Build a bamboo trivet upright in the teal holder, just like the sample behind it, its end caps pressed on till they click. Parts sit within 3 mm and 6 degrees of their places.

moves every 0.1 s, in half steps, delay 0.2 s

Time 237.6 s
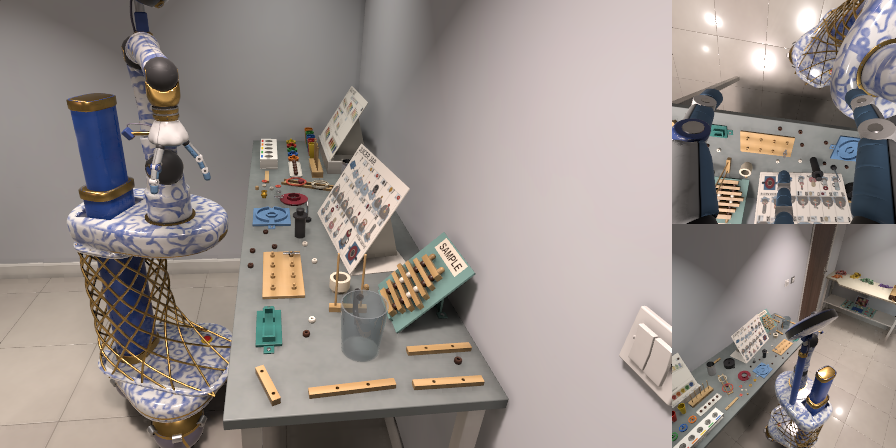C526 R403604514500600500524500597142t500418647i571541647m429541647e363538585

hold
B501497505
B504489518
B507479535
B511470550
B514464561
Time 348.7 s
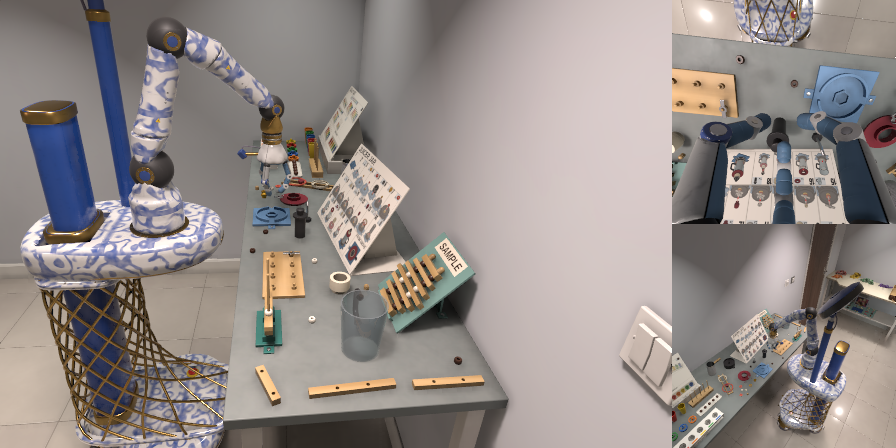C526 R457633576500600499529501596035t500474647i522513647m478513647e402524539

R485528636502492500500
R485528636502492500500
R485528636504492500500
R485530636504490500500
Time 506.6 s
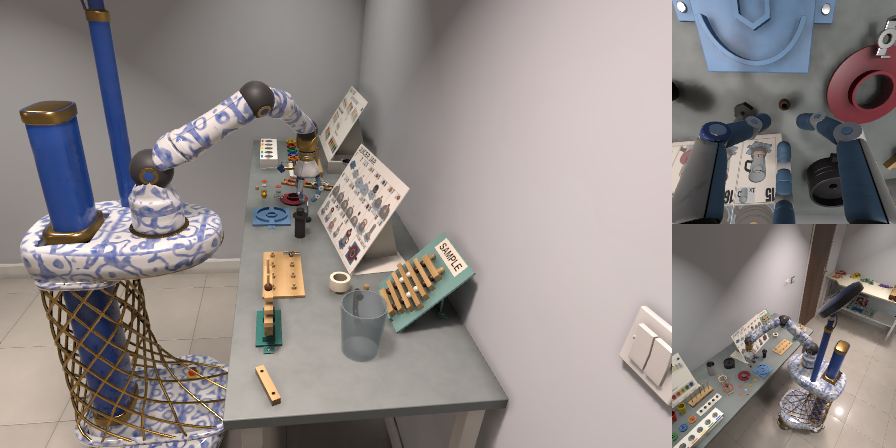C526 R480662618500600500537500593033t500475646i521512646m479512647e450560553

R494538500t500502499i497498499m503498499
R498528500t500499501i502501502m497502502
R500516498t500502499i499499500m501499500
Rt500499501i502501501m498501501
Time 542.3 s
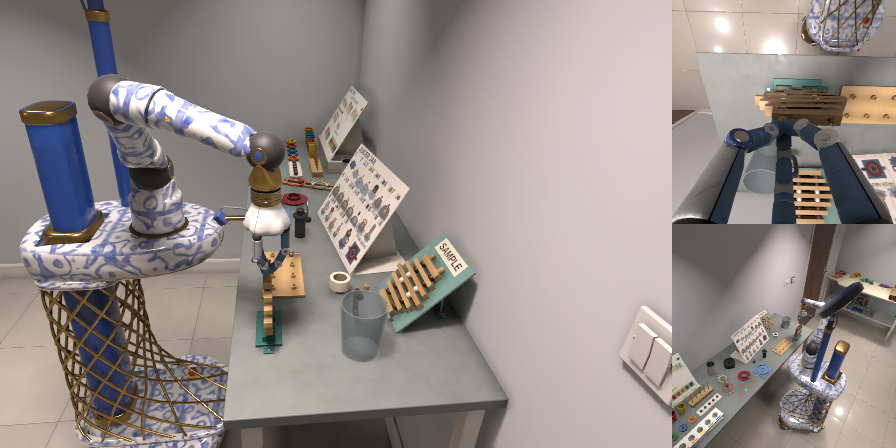C526 R471626449501600500537500593000t500493647i507503647m494503647e393547472

Re500516488
Rt500508496
hold
hold
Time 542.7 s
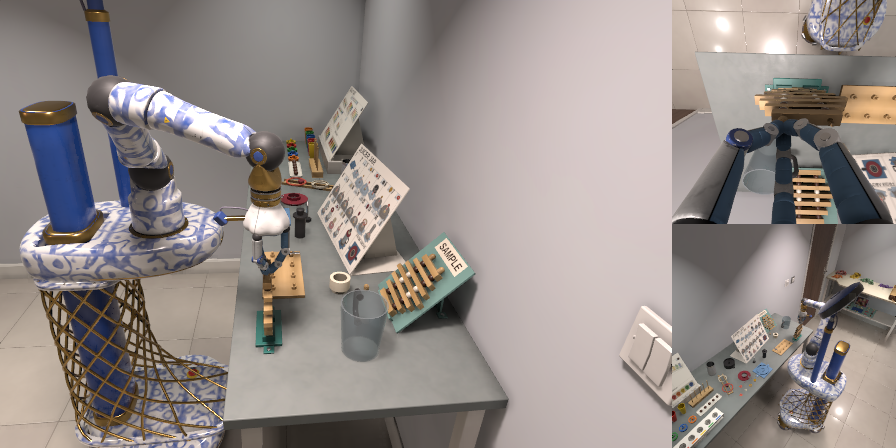C526 R471626449501600500537500593000t500493647i507503647m494503647e393548471

R498516496
R498498496
R502474498
R506452504
R524440524500498500500t500508496i490494494m511493493
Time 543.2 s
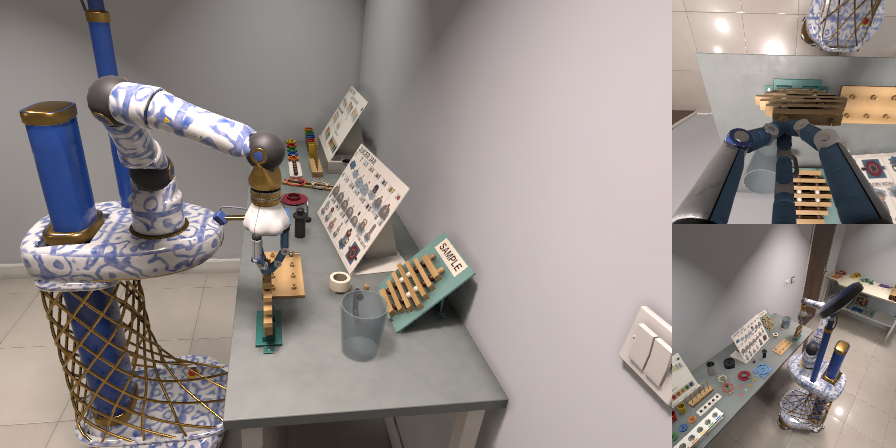C526 R471624449501600500537500593000t500493647i506504648m494504648e393547472

R546446544500494502500i489494494
R572474564500488502500t500502497i495498495m504497495e556506508
R588506576500484500500t500490499i507504498m493504498e570520504
R592534580500482500500t500486499i515509499m485509499e578528506
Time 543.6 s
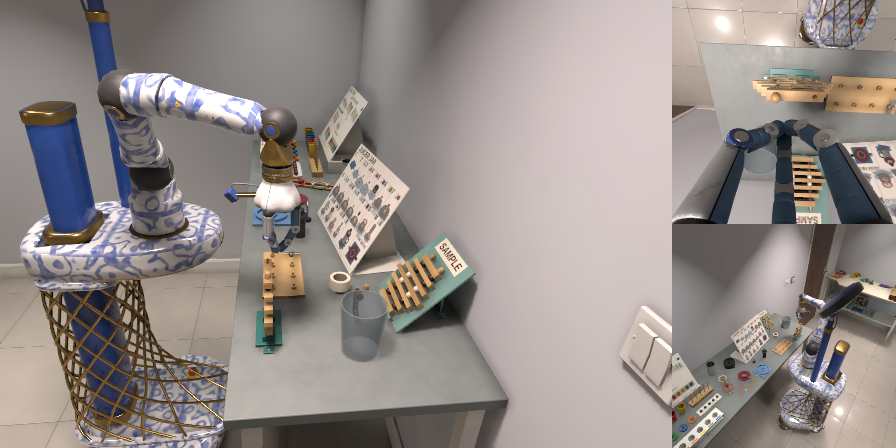C526 R480614457500600500532500595000t500493647i506503647m494503648e400546475

R592552582500484498500t500483500i515509500m485509500e582534508
R588564580500486498500t500489501i511507501m488507501e582540510
R586570576500486498500e584546514
R584574574500488498500e584552520
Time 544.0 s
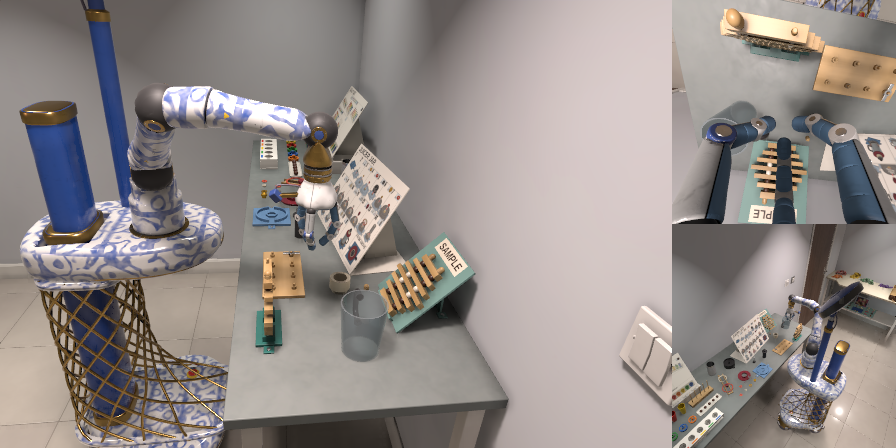C526 R497622472500600500522500597027t500478646i519511646m482511646e413551476

R582578574500488498500e584558526
R582580572500488498500
R582582570500486498500
R576584566500488498500
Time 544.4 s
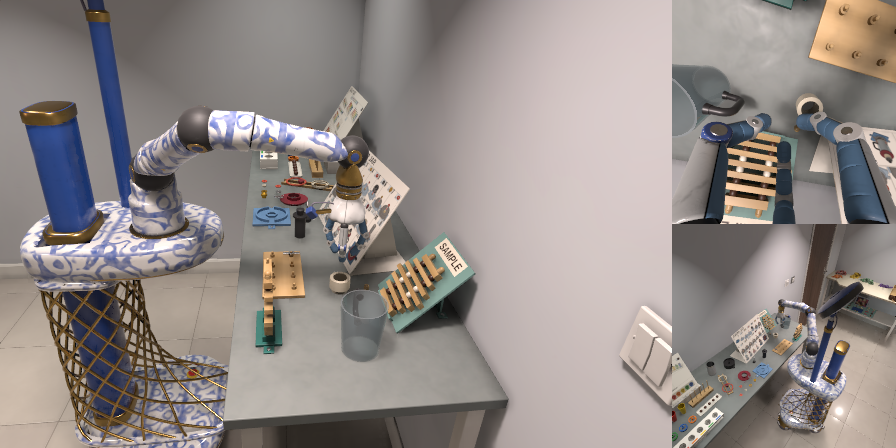C526 R514638487499600500513500599034t500475647i522513646m478513647e432562480

R568582558500488498500
R552566544
R534546526500496496500
R514522510
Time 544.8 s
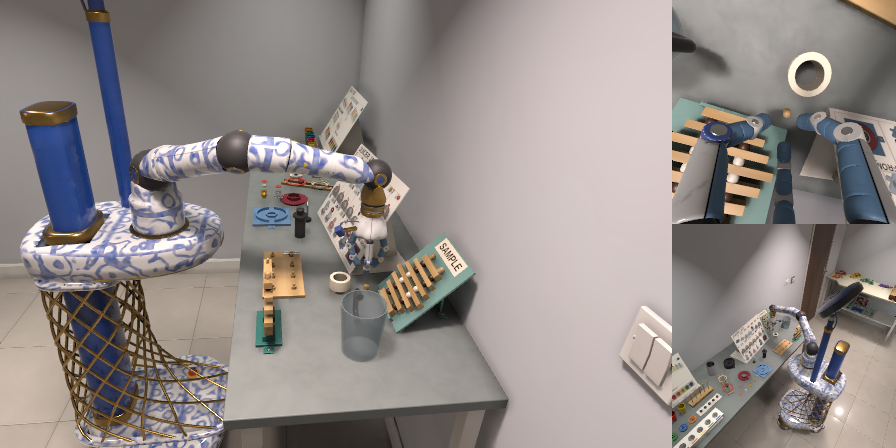C526 R531656501499600500504500600034t500475647i522513646m478513647e451579492

R504508502
hold
hold
hold
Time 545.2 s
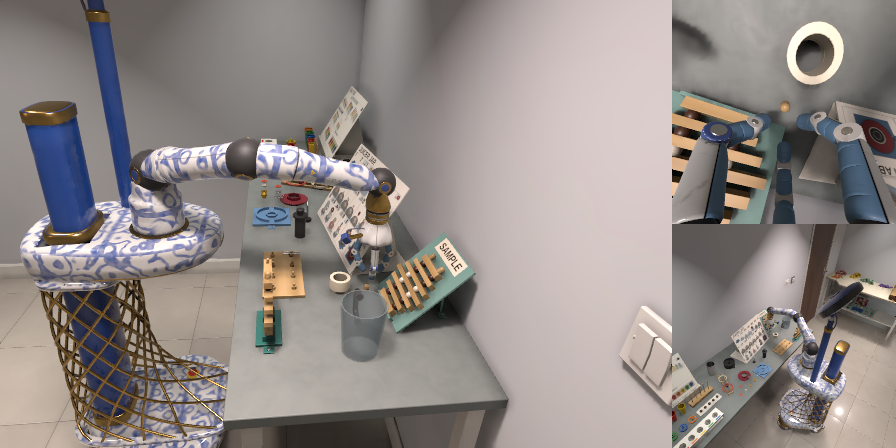C526 R533659503500600500503500600034t500475647i522513646m478513647e453582493

hold
hold
R498498500
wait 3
R496514498500494500500t500502499i499499499m502499499
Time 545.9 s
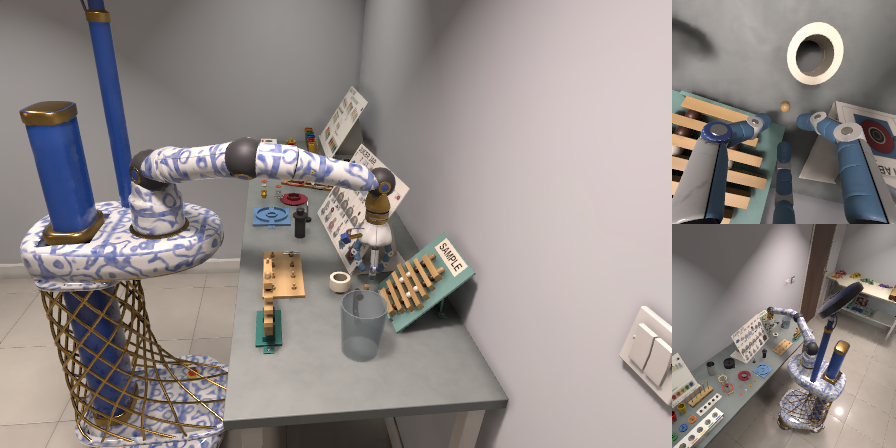C526 R533659503500600500503500600034t500475647i522513646m478513647e452581493

R490528498500490500500t500505498i495497498m506496498
R488538496500488500500t500503500i499499500m502499500
R490540496500490500500t500501500i499499500m502499500e498518484
R494536498t500504499i496497499m505497498e500520488
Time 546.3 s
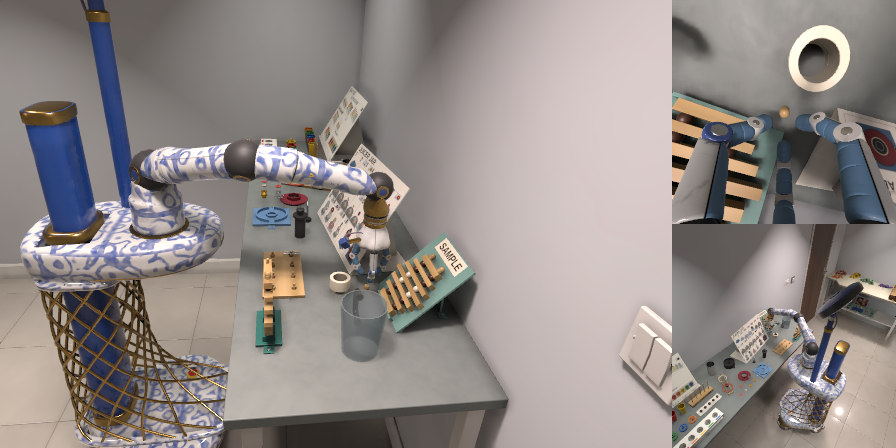C526 R531663502500600500499500600029t500478646i519511645m481511646e452582492

R498528500500498500500t500499500i500500501m499500500
R500522500
R500520500
R500514500t500499501
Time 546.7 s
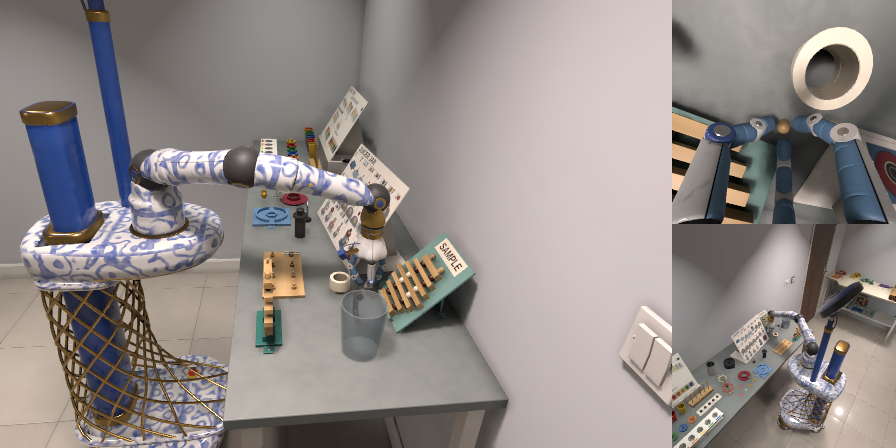C526 R530670502500600500495500600026t500478646i518510646m482510646e452586490

hold
Rt500504501i497498501m503499501
hold
Rt500505500
Rt500506500i496497500m504497500
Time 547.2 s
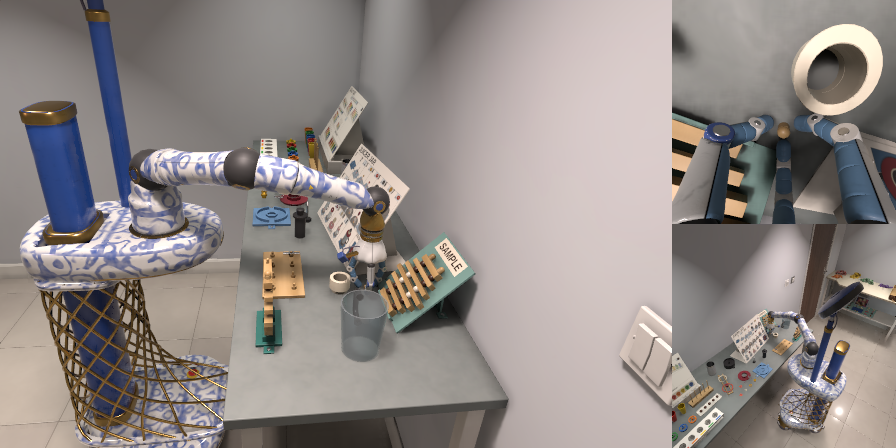C526 R530671502500600500495500600026t500479647i518511646m481511646e452586490

Rt500506500i495497500m505497500
Rt500506500
Rt500506500i496498500m505498500
Rt500504500m502499500
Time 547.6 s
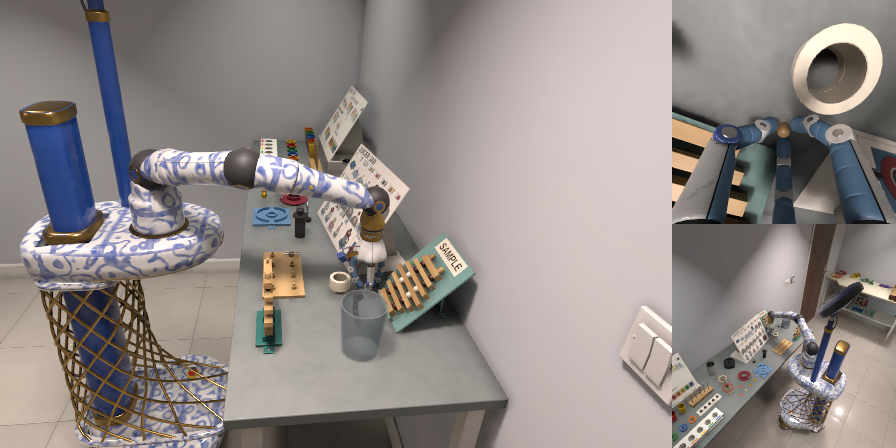C526 R530671502500600500495500600015t500485647i513507647m486508647e452586490

Rt500503498i495497498m505497498
Rt500506496i491495495m509495495
Rt500508495i488493493m512493493
hold
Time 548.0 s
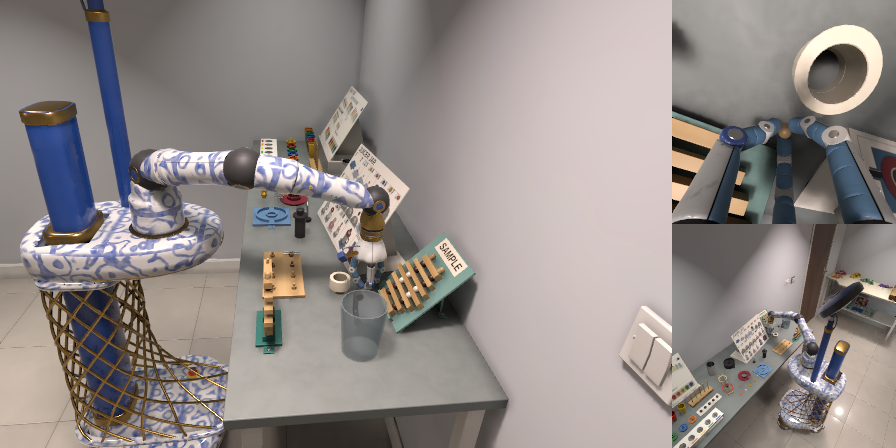C526 R530671502500600500495500600012t500487647i512507647m487508647e452586490

Ri490495494m510494494
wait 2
R500484500
R496462498
R482430488
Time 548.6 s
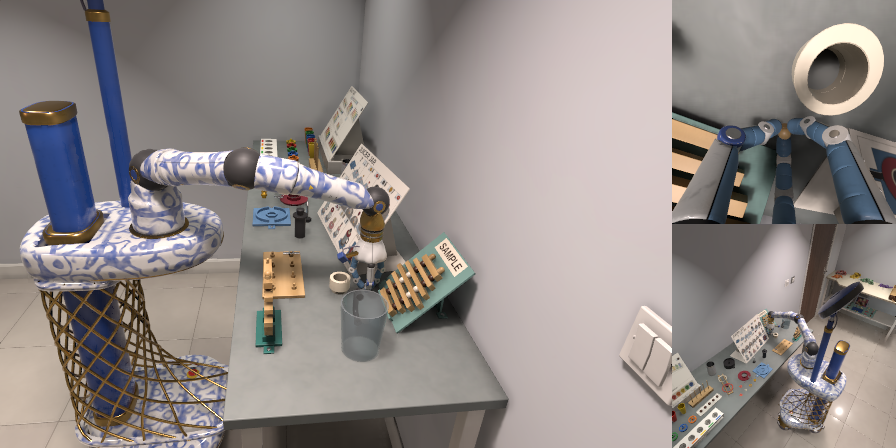C526 R530671502500600500495500600010t500488646i511507646m488507646e452586490

R464408474500502500500
R442402456500508500500e440426458
R426406444500514502500e424426452
R414412436500520502500e414426454
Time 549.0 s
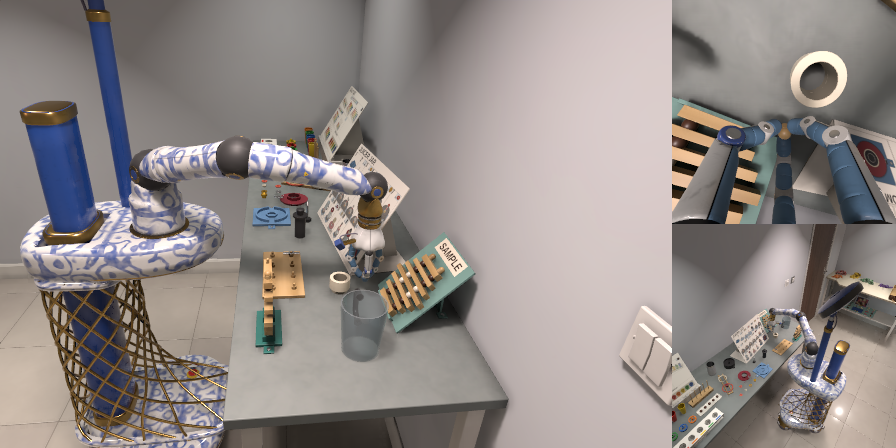C526 R527659499501600500495500600010t500488646i511507646m488507646e447577487

R410418434500522502500
R406426434500524502500
R402432432502526502500i489494495m511495495
R396436432502528502500
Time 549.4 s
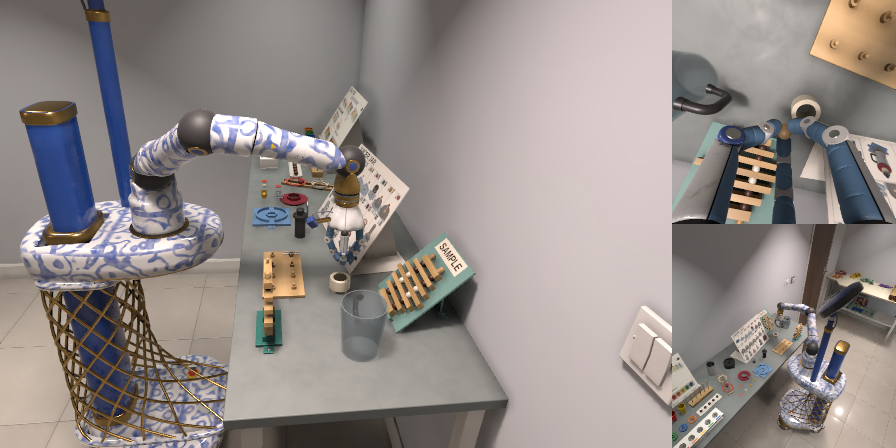C526 R510640487501600500508500600010t500488646i511507646m488507646e429561478

R394442434502526502500e398448492
R390454440500526502500e398454500
R394468446500522502500
R412482460500514504500
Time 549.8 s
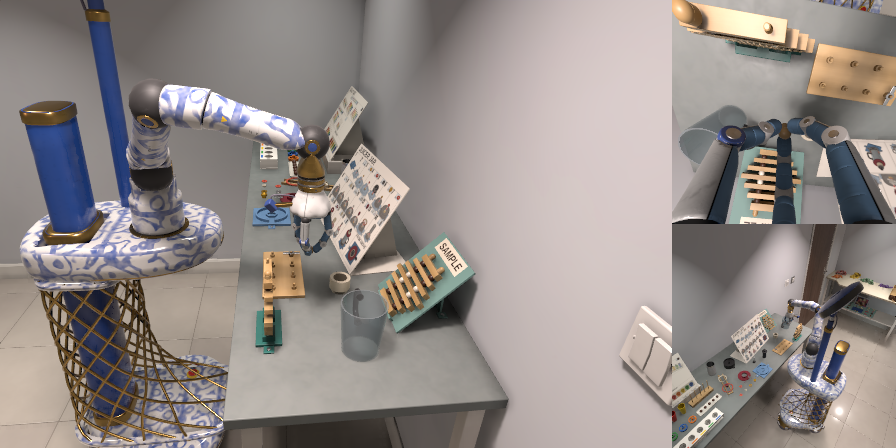C526 R486625472501600500528500596010t500488646i512507646m488507646e402545476

R440492476502508504500
R470498490
hold
hold
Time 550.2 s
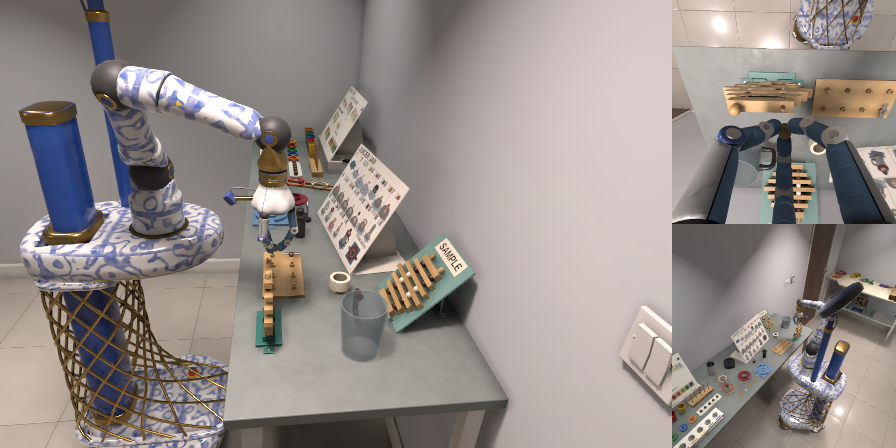C526 R470622465500600500538500593010t500488646i512507646m488507646e391541479

hold
hold
hold
hold
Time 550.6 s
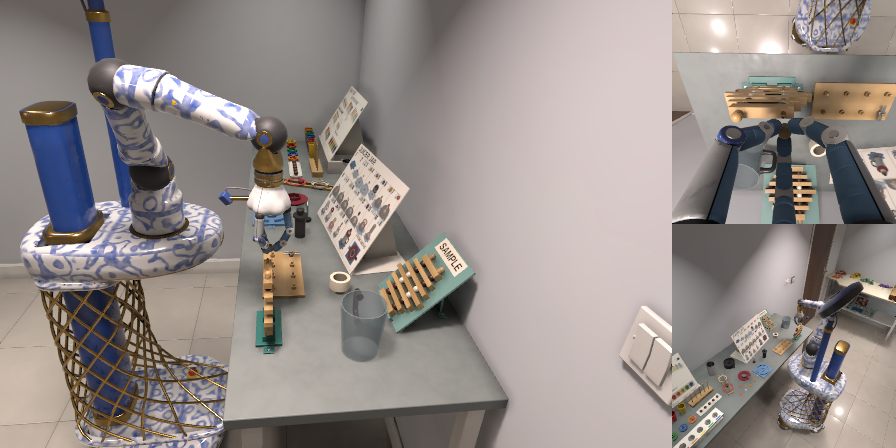C526 R470622465500600500538500593010t500488646i512507646m488507646e391541479

R496512496
R490524494
R492524494
R498514498
R504510500
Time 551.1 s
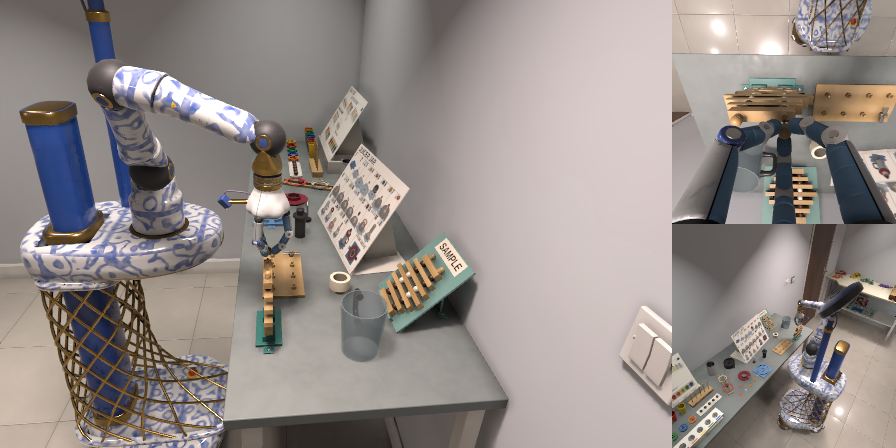C526 R469624464500600500538500593010t500488646i512507646m488507646e391541478

R504510502t500507497i488495493m511495494
R504508500
R502506500
R500506500
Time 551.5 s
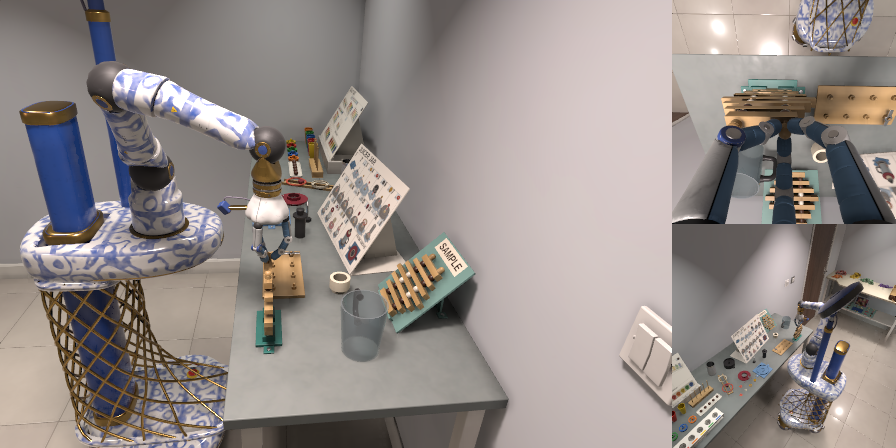C526 R469628464500600500538500593010t500488646i511506646m488507646e391542477

R498506500
hold
hold
hold
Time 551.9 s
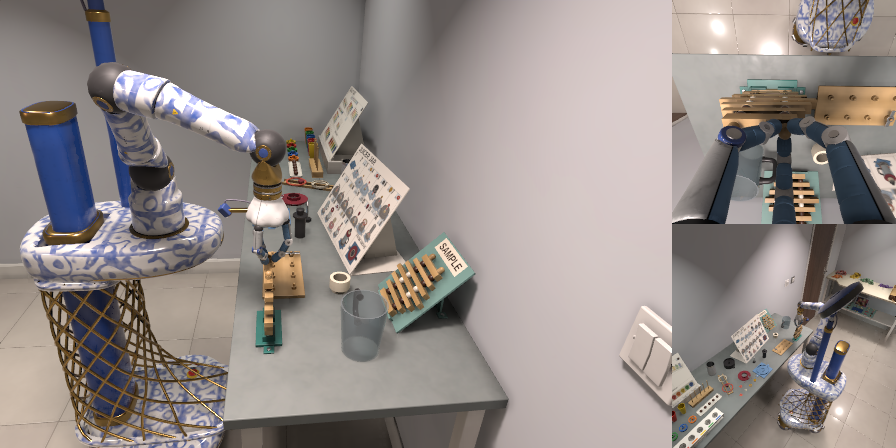C526 R469629464500600501538500593010t500488646i511506646m488507646e392542477

Rt500503498i494498497m506497497
Rt500501500i499500500m501500500
Rt500499500i501500500m499500500
Rt500498500i501501500m499501500
Rt500497500i502501500m498501500
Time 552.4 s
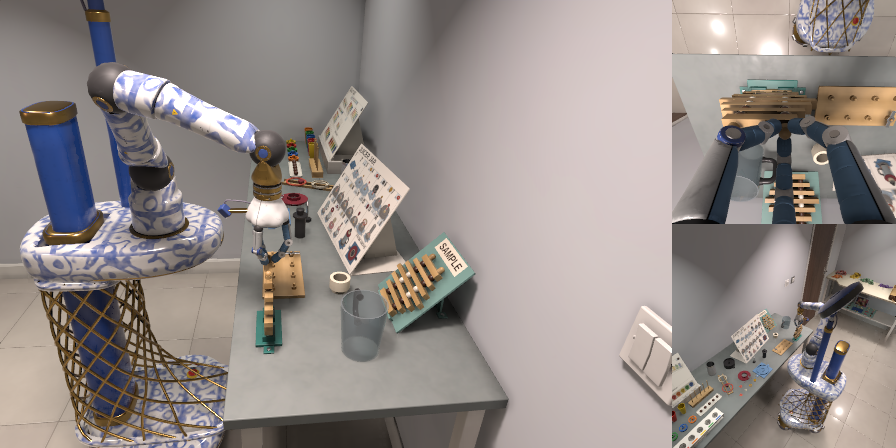C526 R469629464500600500538500593011t500488646i512507646m487508647e392542477

Rt500497500i502501500m498501500
Rt500493500i505503500m495503500
Rm497502500
hold
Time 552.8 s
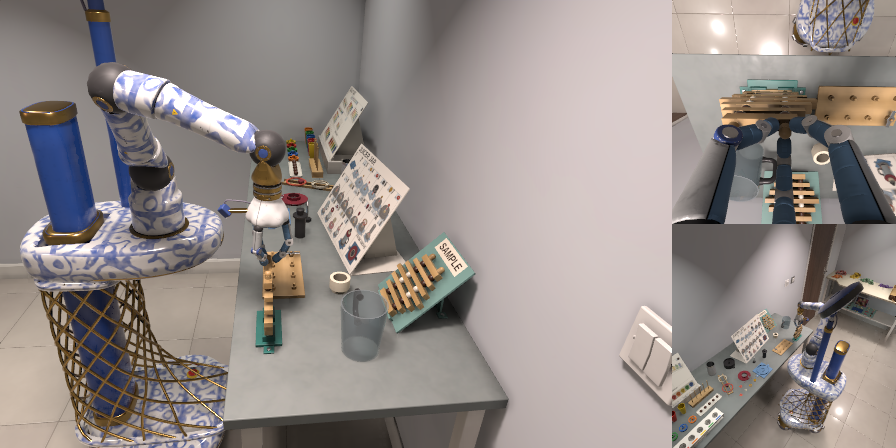C526 R469629464500600500538500593017t500485646i514508646m485509647e392542477

Rm499500500
R498492500
R498482500
R500474502
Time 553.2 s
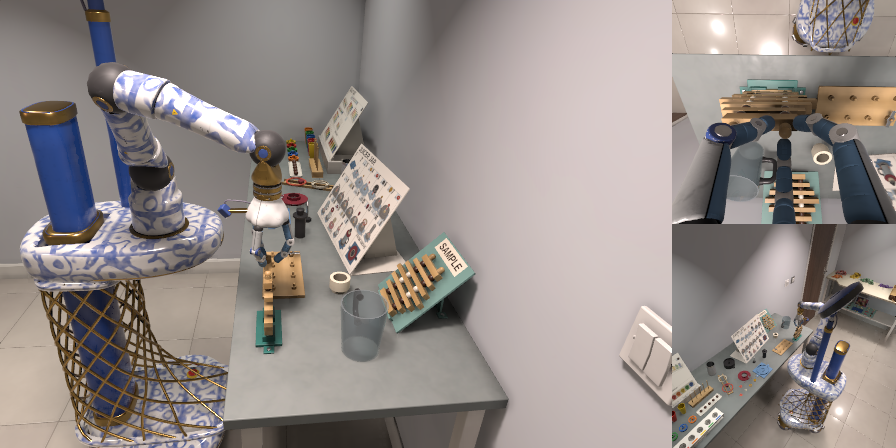C526 R469629464500600500538500593025t500479646i518510646m482510647e392542477

R500472502e492494504
R498480502
R498490500
hold
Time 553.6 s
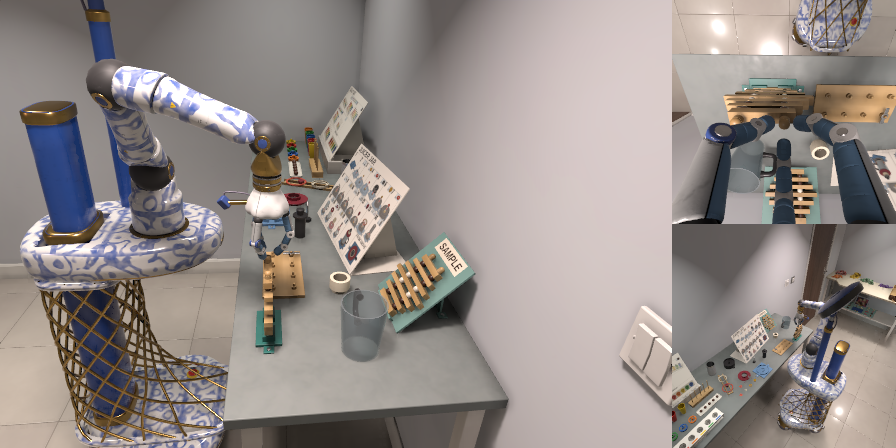C526 R469623464500600500538500593026t500479646i518510646m482510647e391541478

hold
Rt500504500i496498500m505498500
hold
Rt500504500i496498500m505497500
Rt500504500i496497500m505497500
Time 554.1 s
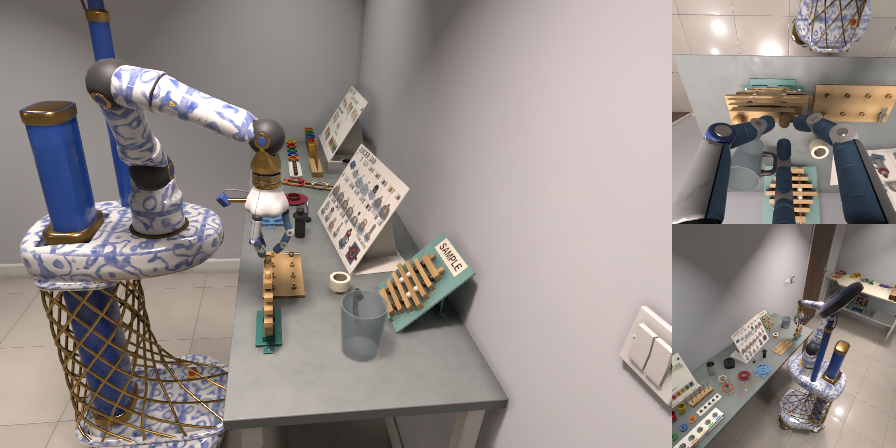C526 R468623464500600500538500593025t500480646i518510646m482510647e390541478

Rt500504500i496498500m505497500
Rt500504500i496498500m505497500
Rt500504500i495498500m505497500
Rt500504500i496497500m505497500
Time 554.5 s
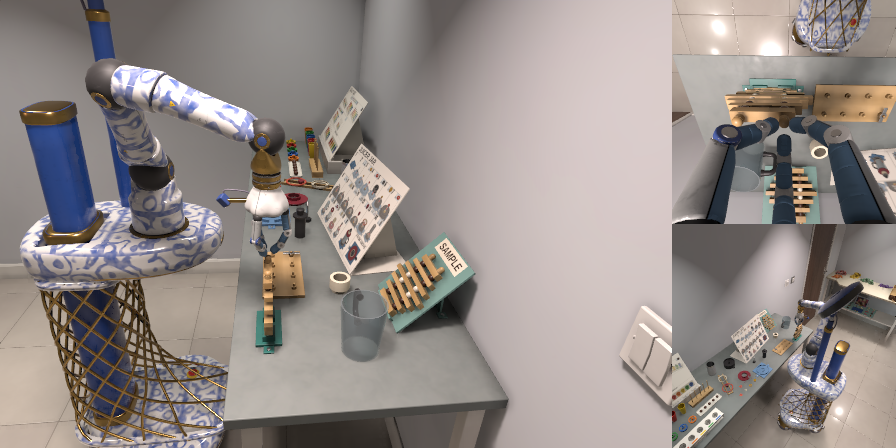C526 R468623464500600500538500593013t500485646i513507647m489507647e390541478

Rt500504501i496497500m505497500
Rt500504500i495497499
Rt500505500i495497500m503498499
Rt500503499i497498499m504497498
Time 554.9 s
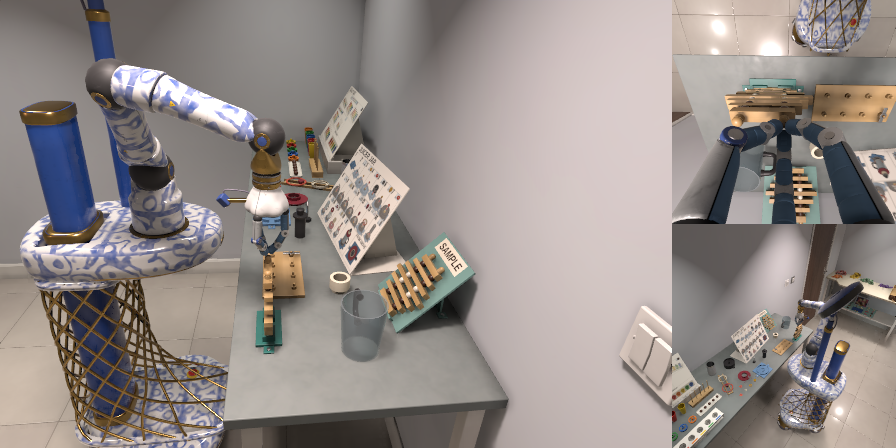C526 R468623464500600500538500593002t500490647i509505647m494504647e390541478

Rt500505498i494497497m507496496
Rt500505497i494497496
hold
Ri494497497
hold
R500504500
R500512500
R500516500
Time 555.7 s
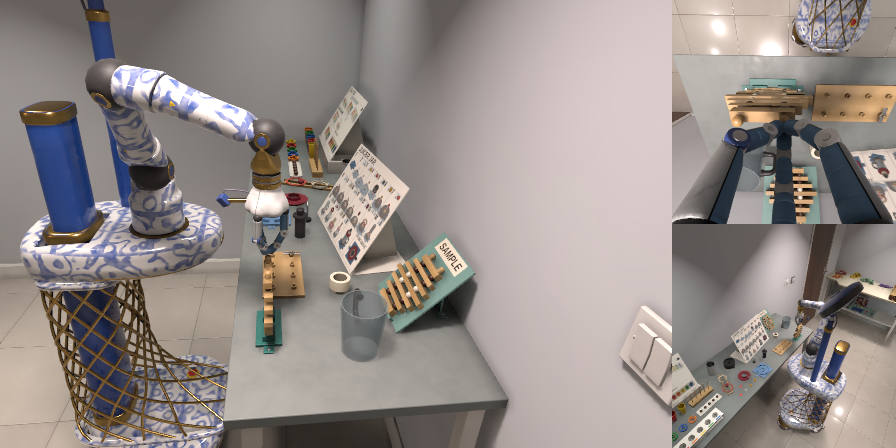C526 R468623464500600500538500593000t500492647i507504647m494503648e390541478

R500514500
R500514500t500504498i495497497
R500516500m505497497
R500516500t500507497i492496495m510495495
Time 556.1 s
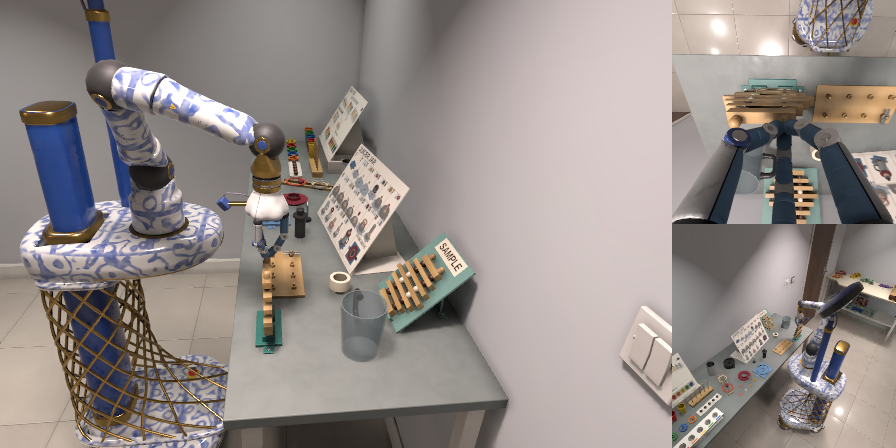C526 R468625465500600500538500593000t500492647i507503647m495503647e391541478

R498520498500500500500m510495495
R498524498i491496496
R498530498
R500532498
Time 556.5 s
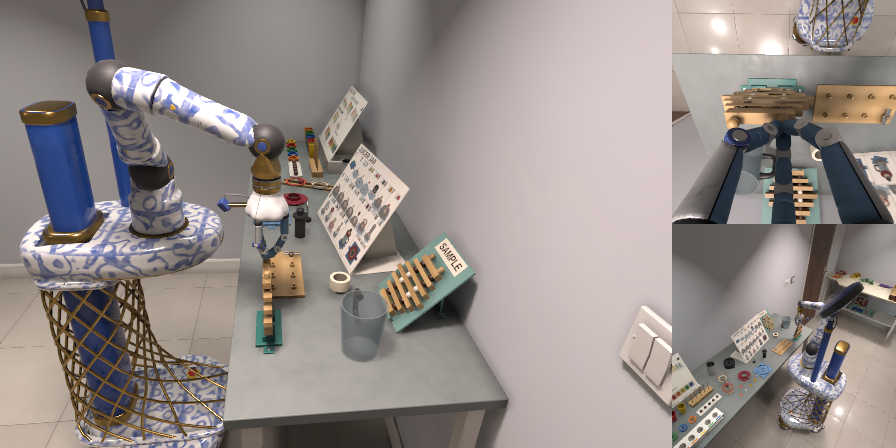C526 R469626465501600500538500593000t500492647i508503646m495502647e391541478

hold
hold
hold
R496514496
R498496496
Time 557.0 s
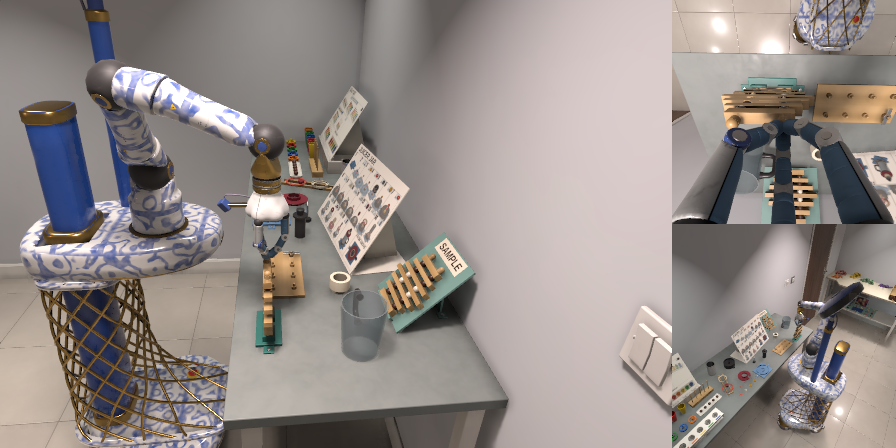C526 R469626465501600500537500593000t500492647i508502646m494502647e391541478

R500472494
R502448492i491496495
R504430480t500499498i499500497m502499497e496494506
R506426468t500485500i512508500m487507500e502500500
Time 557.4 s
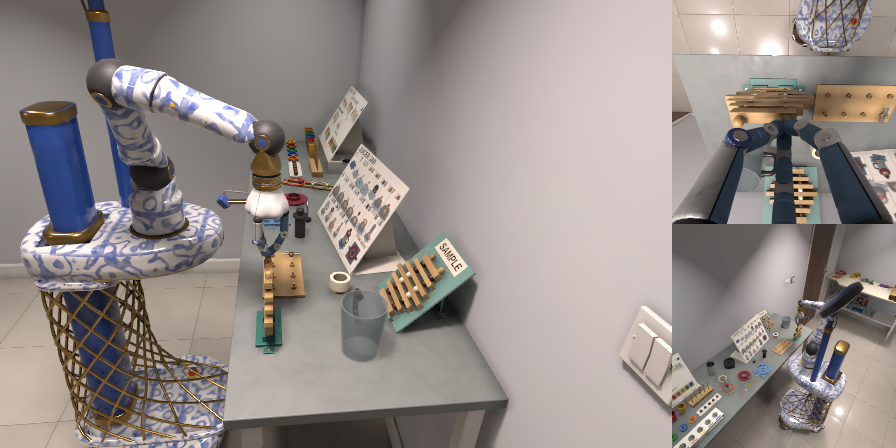C526 R469620464500600500538500593000t500492647i507503647m495503648e390540480

R506434466t500480500i520513500m478513499e506502498
R506450476t500478500i520512500m478513500
R504474488t500486500i514508500
hold
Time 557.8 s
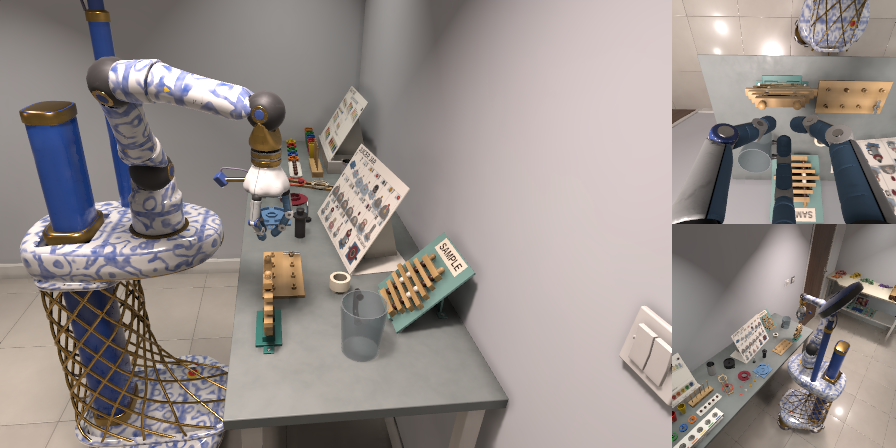C526 R470608458500600500537500593027t500477647i519511647m482510647e390540480

R500500498
hold
hold
hold
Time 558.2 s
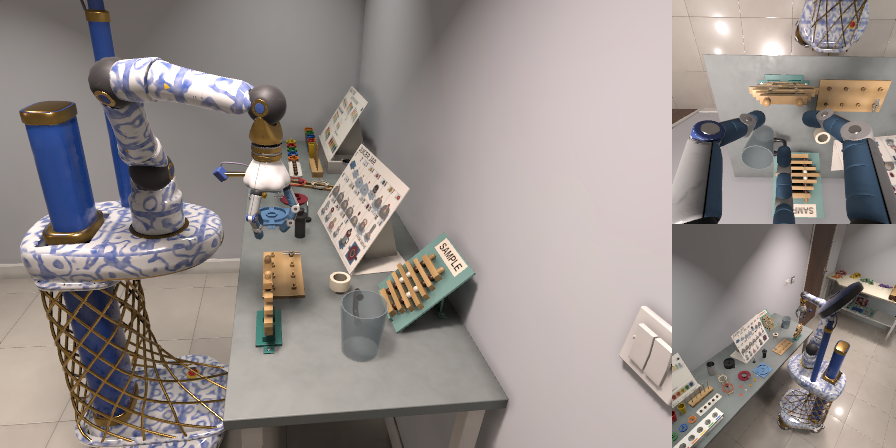C526 R470606457500600500537500593050t500467647i528516646m472517647e391540480

hold
hold
hold
hold
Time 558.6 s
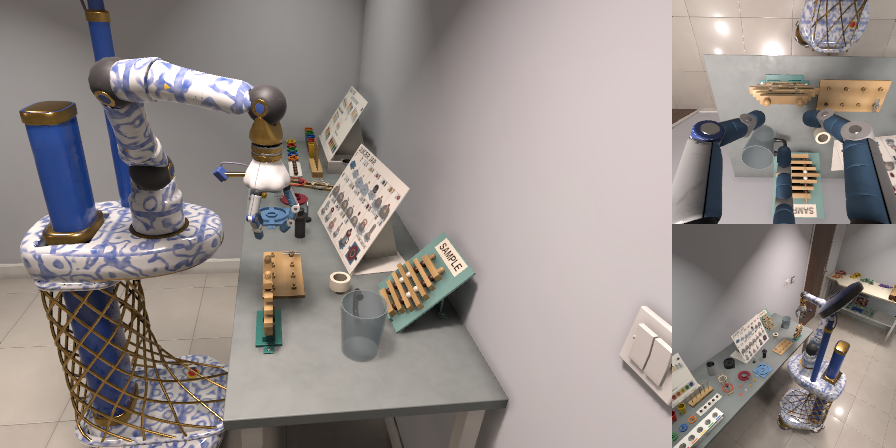C526 R470606457500600500537500593050t500467647i528516646m472517647e391540480

hold
hold
hold
hold
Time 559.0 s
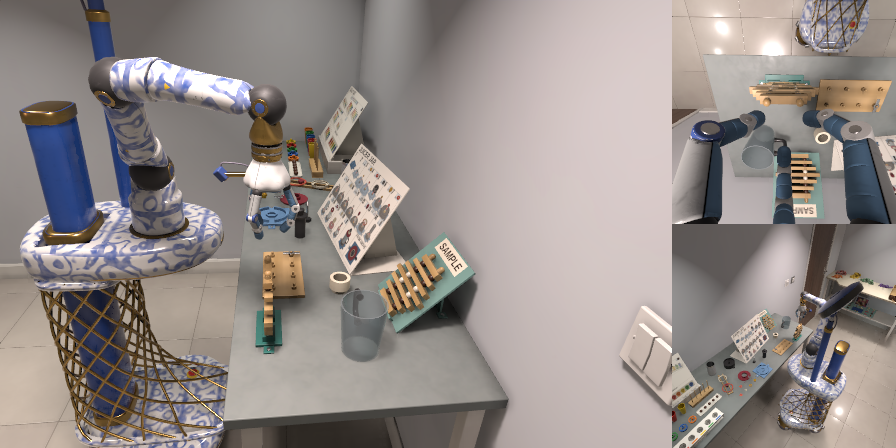C526 R470606457500600500537500593050t500467647i528516646m472517647e391540480

done
